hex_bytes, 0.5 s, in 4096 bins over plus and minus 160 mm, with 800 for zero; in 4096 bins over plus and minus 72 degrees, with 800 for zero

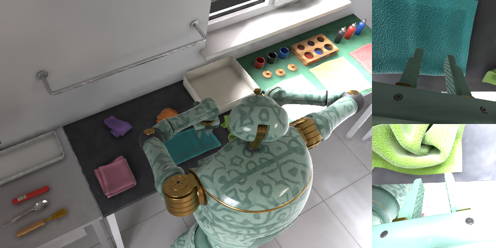R 450 1373 945, -3 100 3, 77 1 64, 32. L 169 1388 881, 0 100 4, 95 -2 30, 32. Base. Camera 1451, 5 83 56, 100 -6 0

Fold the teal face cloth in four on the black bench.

77F9048A77E97CB90DB5F86895F8A181A7BE6FEB4A800800800
